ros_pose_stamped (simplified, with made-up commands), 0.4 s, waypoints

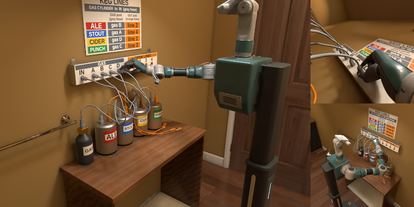R 672 173 453, 61 74 -30, -17 49 86, 4, tips 17 34 124, 16 60 125, 7 45 62, -10 43 56, -22 42 51. Base. Camera -442 1031 727, 67 -67 -32, -71 -71 1
pose: {position: {x: 0.6720, y: 0.1728, z: 0.4528}, orientation: {x: 0.094, y: 0.800, z: 0.498, w: 0.320}}
gripper: {position: 0.0038}
thumb: {thumb_x: 0.0168, thumb_y: 0.0337, thumb_z: 0.1238}
index: {index_x: 0.0156, index_y: 0.0602, index_z: 0.1250}
middle: {middle_x: 0.0066, middle_y: 0.0448, middle_z: 0.0621}
ring: {ring_x: -0.0103, ring_y: 0.0428, ring_z: 0.0556}
little: {little_x: -0.0222, little_y: 0.0419, little_z: 0.0506}
base: {forward: 0.0000, left: 0.0000, turn_left: 0.000}

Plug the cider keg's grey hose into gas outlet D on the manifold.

pose: {position: {x: 0.6777, y: 0.1715, z: 0.4515}, orientation: {x: 0.099, y: 0.799, z: 0.498, w: 0.321}}
gripper: {position: 0.0000}
thumb: {thumb_x: 0.0208, thumb_y: 0.0727, thumb_z: 0.1028}
index: {index_x: 0.0236, index_y: 0.0232, index_z: 0.1029}
middle: {middle_x: 0.0066, middle_y: 0.0449, middle_z: 0.0622}
ring: {ring_x: -0.0108, ring_y: 0.0434, ring_z: 0.0558}
little: {little_x: -0.0216, little_y: 0.0415, little_z: 0.0501}
base: {forward: 0.0000, left: 0.0003, turn_left: 0.000}
